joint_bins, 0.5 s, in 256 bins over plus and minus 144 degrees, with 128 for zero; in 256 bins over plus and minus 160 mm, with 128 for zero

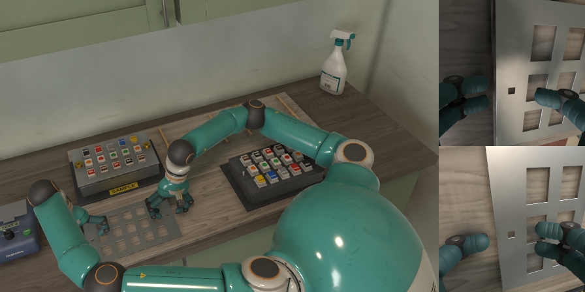R joints 123 29 -68 90 -91 84 -151, 480 132 929, 14 23 -96, 49 83 27, 45, tips 0 -32 130, 12 31 131, -12 31 131. L joints 112 71 -73 63 -68 99 -101, 595 324 925, -13 -24 -96, -49 -83 27, 45, tips 0 32 130, 12 -31 130, -12 -31 130. Torso joints 367. Base. Camera -132 641 1880, 47 -59 -66, -80 -60 -3

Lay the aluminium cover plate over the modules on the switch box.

128 126 128 125 128 128 127 93 128 127 127 128 128 128 128 128 128 128 129 128 131 128 127 130 93 128 128 128 128 128 128 128 128 128 128 128 128 128
